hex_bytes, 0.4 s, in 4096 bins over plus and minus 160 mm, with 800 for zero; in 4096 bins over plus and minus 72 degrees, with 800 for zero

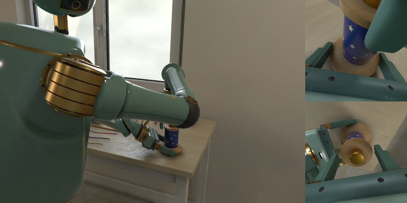R 89 359 929, 2 100 0, 99 -2 16, 76. L 87 459 929, 87 48 9, 10 1 -99, 98. Base. Camera 477, 1 27 96, 100 -3 0

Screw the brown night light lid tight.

801805800806802B0E894800800800800800800332800800800
